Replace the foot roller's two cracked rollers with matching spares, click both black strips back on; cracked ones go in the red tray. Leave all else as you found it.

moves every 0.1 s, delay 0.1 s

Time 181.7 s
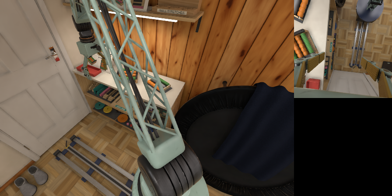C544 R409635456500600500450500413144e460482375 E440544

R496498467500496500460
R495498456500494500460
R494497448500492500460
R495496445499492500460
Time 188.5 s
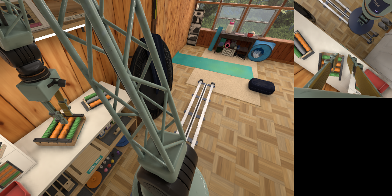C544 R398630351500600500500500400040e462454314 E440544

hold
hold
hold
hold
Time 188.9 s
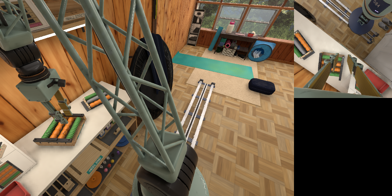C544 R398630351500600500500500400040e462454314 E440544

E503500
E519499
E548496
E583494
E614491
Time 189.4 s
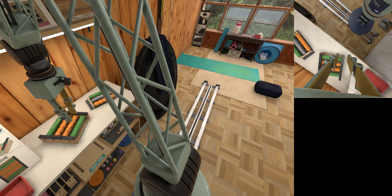C544 R411631361500600500489500401040e471454318 E446544

E634490
E640490
E631491
E606492
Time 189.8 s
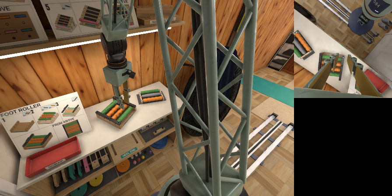C541 R491631389500600500440500420040e520455321 E477541

E570495
hold
hold
hold
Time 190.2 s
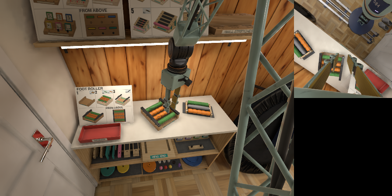C540 R539632384500600500418500442040e547455311 E494540

hold
hold
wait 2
R500502500
R500508500e500508500
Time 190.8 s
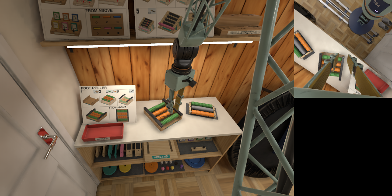C540 R541632384500600500418500443040e547455311 E495540

R500515500e500515499
R500521500e500521500
R500525500e500522503
R500526500e500523503
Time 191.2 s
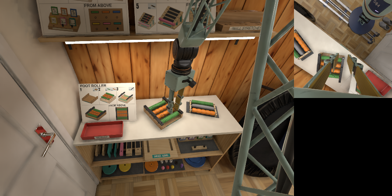C540 R541633384500600500418500443040e547456312 E495540

R500524500e500523502
R500521499e500521500
R500520500e500520499
R500520500e500521499
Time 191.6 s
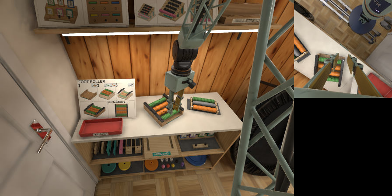C540 R541634384500600500418500443040e547456312 E495540

R500520500e500521499
R500521500e500521499
R500521500e500521499
R500521500e500521499
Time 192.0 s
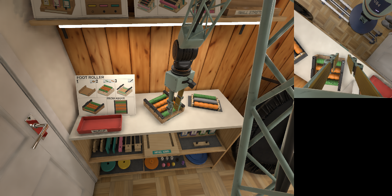C540 R541633384500600500418500443040e547456312 E495540

R500521500e500521500
R500521500e500521500
R500518500e500520497
R500511500e500515494
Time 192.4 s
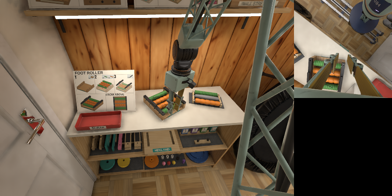C540 R541633384500600500418500443040e547456312 E495540

hold
hold
hold
hold
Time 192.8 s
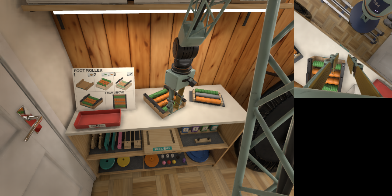C540 R541632384500600500418500443040e547455311 E495540

hold
R499500501
R497500504
R491501511
R485501518
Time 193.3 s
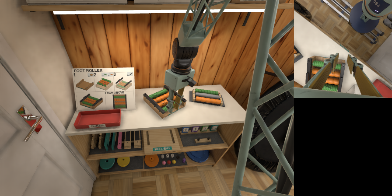C540 R540632385500600500418500443040e546456312 E495540

R477500528500501500500
R471500535
R465501541
R464502542
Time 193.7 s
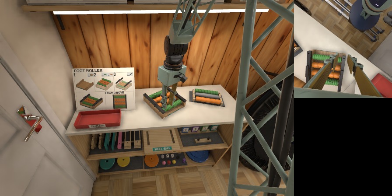C540 R530632397501600499417500444040e540461321 E495540

R465504541501501501500
R468508538
R474510532
R480511524
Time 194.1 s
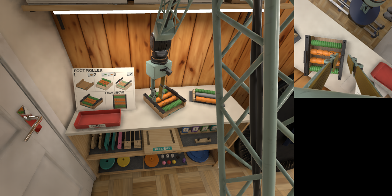C540 R516634414501600498417500444040e533468333 E495540

R489509514
R495506507
hold
hold
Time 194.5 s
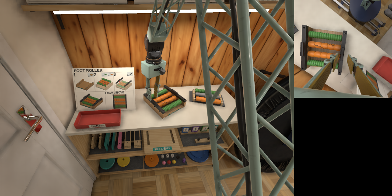C540 R511637419501600499417500444040e531471337 E495540

hold
hold
hold
R501501500
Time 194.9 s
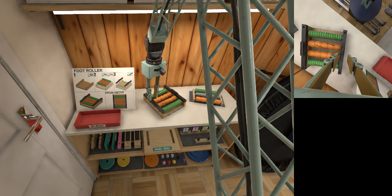C540 R511637419500600500417500444040e531471337 E495540

R503502499
R505506499
R505509498
R504513499
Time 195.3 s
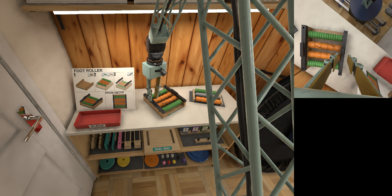C540 R513639419500600500417500444040e532471338 E495540

R502514499
R500514500
R500512500
R500507500
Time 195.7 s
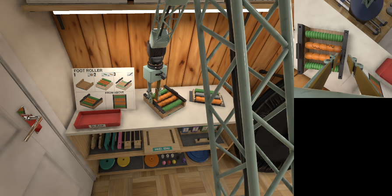C540 R513645419500600500417500444040e531474341 E495540

R500503500
R500501500
hold
R500500500
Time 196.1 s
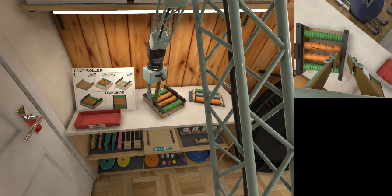C540 R513646419500600500417500444040e531474341 E495540

hold
R500500500500500500460
hold
hold
hold
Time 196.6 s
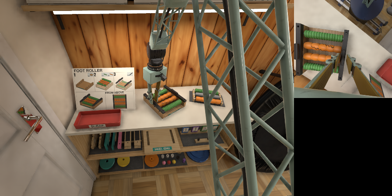C540 R513646419500600500417500444017e531474341 E495540

hold
hold
R500499500
R500498500
R500495500
